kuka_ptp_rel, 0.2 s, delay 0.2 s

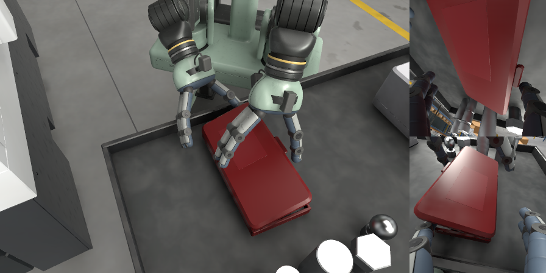R joints -15 119 22 27 -73 53, 551 78 930, 53 60 -60, 79 -61 10, 126, tips 0 -75 145, 12 74 147, -12 74 147. L joints 2 125 133 1 -96 -59, 619 182 965, 48 -1 -87, -46 85 -26, 126, tips 0 76 145, 12 -75 146, -12 -74 147. Torso joints 350. Camera 924 181 1423, -56 -19 -81, -31 95 -1

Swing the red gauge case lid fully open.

R: PTP_REL {A1 0.21, A2 -0.34, A3 -1.9, A4 0.48, A5 0.43, A6 -0.69}
L: PTP_REL {A1 3.50, A2 -0.31, A3 -20.1, A4 10.10, A5 4.02, A6 -0.43}
L: SET_thumb({thumb_x 0.0, thumb_y -1.3, thumb_z -0.1})
